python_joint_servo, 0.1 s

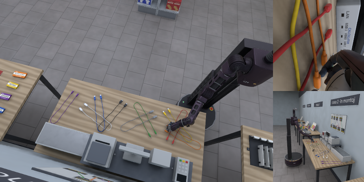R joints 17 12 9 50 -54 -45 28, 452 -446 806, -27 -66 -70, 93 -38 1, 15, tips 14 20 90, 14 59 92, 5 36 62, -9 34 55, -18 33 50. Torso joints 831. Base. Camera 865 -716 2210, -43 -5 -90, -24 97 6
arm.servo_j([0.289, 0.210, 0.165, 0.870, -0.946, -0.790, 0.494])
arm.gripper.move(0.015)
arm.move_thumb(0.014, 0.020, 0.090)
arm.move_index(0.014, 0.059, 0.092)
arm.move_middle(0.005, 0.036, 0.062)
arm.move_ring(-0.009, 0.034, 0.055)
arm.move_little(-0.018, 0.033, 0.050)
torso.move(0.831)
base.move(0.000, 0.000, 0.000)

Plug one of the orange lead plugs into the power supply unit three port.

arm.servo_j([0.295, 0.211, 0.161, 0.845, -0.960, -0.780, 0.518])
arm.move_thumb(0.014, 0.021, 0.090)
arm.move_index(0.014, 0.059, 0.091)
arm.move_little(-0.018, 0.033, 0.049)
